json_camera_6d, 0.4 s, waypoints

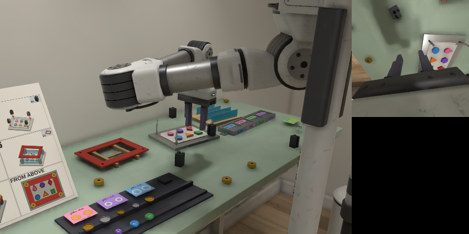R 61 22 1198, -3 94 33, -80 -22 55, 42. Base. Camera 499, 3 -95 -32
{"arm": {"position": [0.061, 0.022, 1.198], "rotation": [-0.595, 0.249, -0.764, -0.803, -0.221, 0.554], "gripper": 0.042}, "base": [0.000, 0.000, 0.000]}

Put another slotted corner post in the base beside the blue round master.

{"arm": {"position": [0.016, 0.062, 1.119], "rotation": [-0.449, 0.272, -0.851, -0.893, -0.168, 0.418], "gripper": 0.042}, "base": [0.000, 0.000, 0.000]}
